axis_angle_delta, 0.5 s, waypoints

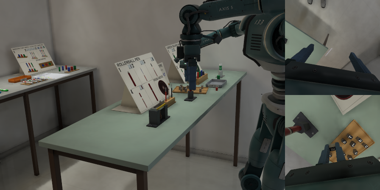R 372 -545 92, 0 0 -100, 66 -75 0, 19. L 419 407 306, 0 0 -100, 0 100 0, 110. Base. Camera 487 1412 543, 9 -96 -27, -100 -8 -4

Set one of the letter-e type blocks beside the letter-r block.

right position: 8.3 15.7 6.7; rotation: 0.01 0.01 1.00 9.2; gripper: 0.0
left position: 0.0 0.0 0.0
base: 0.0 0.0 0.0
